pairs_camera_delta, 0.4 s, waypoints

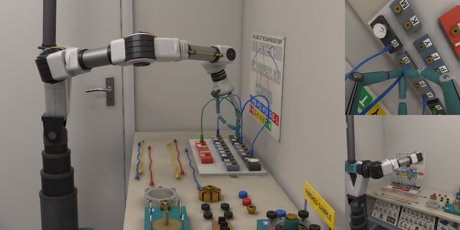R 256 46 1826, 35 91 22, -46 -4 89, 4, tips 0 -9 200, 7 5 198, -6 4 199. Base. Camera 583, 0 -98 -21

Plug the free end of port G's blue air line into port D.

position x=+46 y=+43 z=+19 rotation rx=+2.0 ry=+2.4 rz=-5.2 grip=-4 thumb thumb_x=+0 thumb_y=+7 thumb_z=-3 index index_x=-6 index_y=-4 index_z=-2 middle middle_x=+8 middle_y=-5 middle_z=-3 | base forward=+0 left=+0 turn_left=+0.0
